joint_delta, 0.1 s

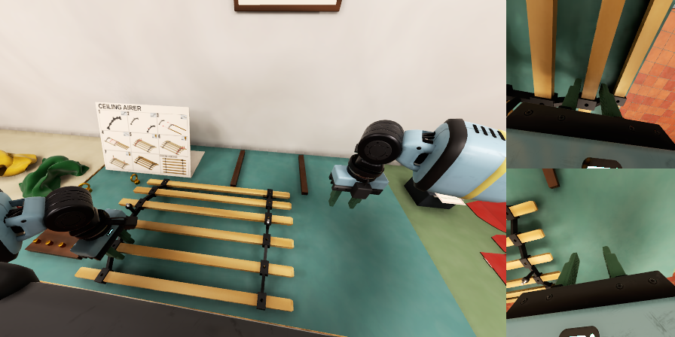R joints 115 43 -96 105 91 -85 61, 486 -202 157, 0 0 -100, 1 -100 0, 44. L joints 115 90 -118 129 75 -71 -48, 312 412 52, -1 -1 -100, -100 -1 1, 34. Torso joints 445. Base. Head 8 44. Camera 173 11 562, 71 10 -69, 14 -99 0

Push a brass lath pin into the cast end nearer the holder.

R500500500500500500501500 L513514522512520471533492 B500500500 E501500
